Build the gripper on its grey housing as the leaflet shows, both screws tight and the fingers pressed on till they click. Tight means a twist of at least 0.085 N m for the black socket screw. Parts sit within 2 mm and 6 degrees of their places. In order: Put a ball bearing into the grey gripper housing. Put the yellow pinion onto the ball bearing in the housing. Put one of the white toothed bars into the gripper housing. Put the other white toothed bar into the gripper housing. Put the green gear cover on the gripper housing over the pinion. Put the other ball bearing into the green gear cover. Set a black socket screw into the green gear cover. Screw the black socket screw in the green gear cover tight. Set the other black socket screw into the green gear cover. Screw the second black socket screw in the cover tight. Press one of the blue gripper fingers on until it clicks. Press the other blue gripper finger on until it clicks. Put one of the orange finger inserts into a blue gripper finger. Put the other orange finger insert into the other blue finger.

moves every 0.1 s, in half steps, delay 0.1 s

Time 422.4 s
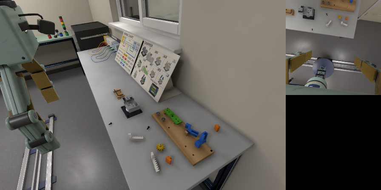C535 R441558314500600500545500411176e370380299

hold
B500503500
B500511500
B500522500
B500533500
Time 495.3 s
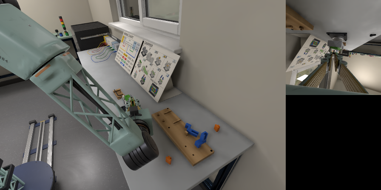C535 R479610395485521597401500485008e424496325

hold
R500502500
R500506502
R500508502502500500500
R500508502
R500510500
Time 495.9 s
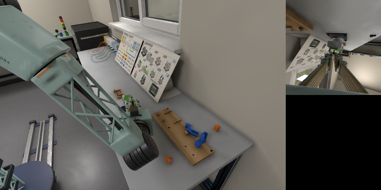C535 R479611395485521597401500484008e424498325

R500510500
R500510500
R500508500
R500506500
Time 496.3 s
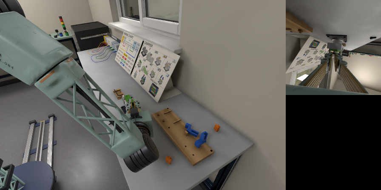C535 R479613395485520597401500485008e424500325

R500504500
hold
hold
R500500500
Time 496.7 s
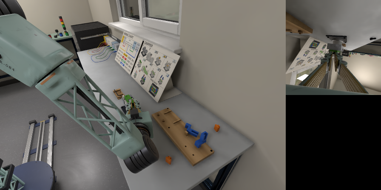C535 R479613395485520597401500485008e424500325

hold
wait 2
R500500500500500500510
R500500500500500500505
hold
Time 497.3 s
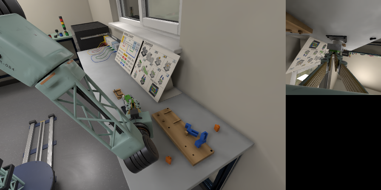C535 R479613395485520597401500485012e424500324

hold
hold
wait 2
R500494500
R500486500498500500500
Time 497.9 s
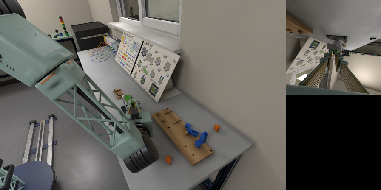C535 R479613395485520597401500485014e424500325

R500474500494500499500
R500468502486500499500
R500470502470500495500
R500478502455498492500
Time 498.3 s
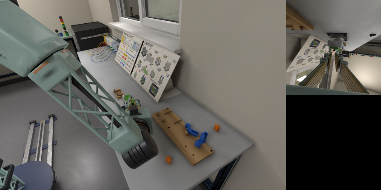C535 R479608395486527595401500485014e422487326

R499484504444498492500
R499490504438498493500
R497490505432498491500
R499490506427498488500
